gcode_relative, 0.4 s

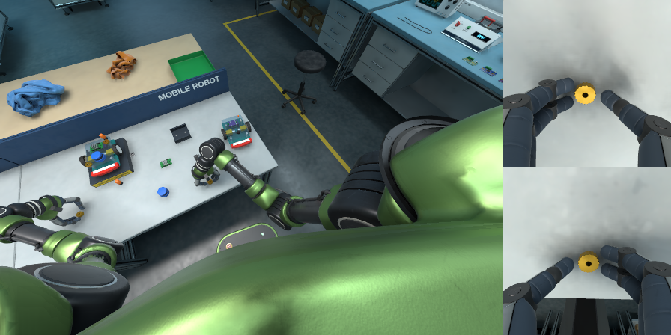R 429 78 882, 0 0 -100, 26 -96 0, 30, tips 0 -24 146, 12 23 147, -12 23 147. L 470 657 882, 0 0 -100, 87 -50 0, 30, tips 0 24 145, 12 -23 147, -12 -23 146. Base. Camera 92 -17 1633, 41 -14 -90, -33 -94 0

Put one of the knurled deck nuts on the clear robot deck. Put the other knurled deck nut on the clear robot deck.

T1 G91 G1 X0.3 Y0.0 Z-0.8 A-0.1 B0.1 C0.0 S14.9
T1 M100 (thumb) 0.0 6.0 0.0
T1 M100 (index) 0.0 -5.8 0.0
T1 M100 (middle) 0.0 -5.8 0.0
T2 G91 G1 X0.8 Y-0.2 Z-1.2 A0.0 B0.0 C0.0 S16.4
T2 M100 (thumb) 0.0 -4.3 0.0
T2 M100 (index) 0.0 5.8 0.0
T2 M100 (middle) 0.0 5.8 0.0
